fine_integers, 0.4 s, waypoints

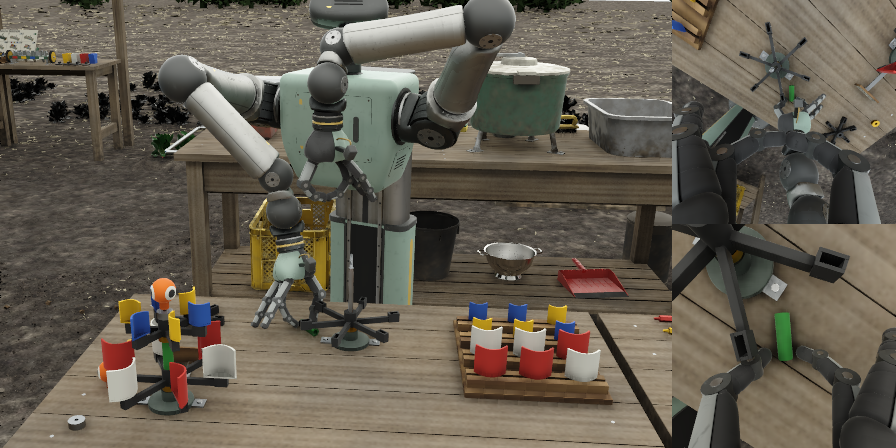R 408 67 863, 17 29 -94, 86 -50 0, 28, tips 0 -24 145, 23 103 129, 0 22 147, -23 103 129. L 414 127 1134, 0 0 -100, 80 -60 0, 0, tips 0 10 128, 23 -91 138, 0 -4 130, -23 -94 136. Base. Camera 1668 764 1550, -85 -42 -31, -44 90 1
40768,6748,86250,-25503,-14692,-4355,2768,0,-2353,14500,2303,10285,12885,0,2186,14672,-2303,10287,12884,41358,12709,113356,28053,14091,-73,0,0,1020,12842,2303,-9105,13798,0,-433,12985,-2303,-9421,13631,0,0,0

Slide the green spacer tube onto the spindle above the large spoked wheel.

40971,6968,85489,-25503,-14689,-4379,2810,0,-2343,14508,2303,10277,12893,0,2143,14646,-2303,10279,12892,41326,12642,113370,28061,14095,-59,0,0,862,12734,2303,-9096,13806,0,-228,12857,-2303,-9657,13395,0,-1,0
